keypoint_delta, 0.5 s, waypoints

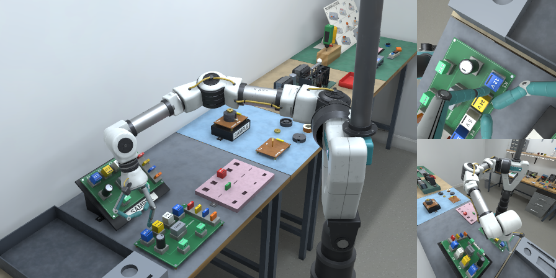R -210 1033 1192, 22 96 -15, -78 26 57, 8, tips 0 0 200, 14 8 146, -13 8 146. Base. Camera 1118, -1 52 86, 100 2 0

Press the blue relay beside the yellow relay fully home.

R493504492502499496495501501t500500500i500501500m500500500 B500500500
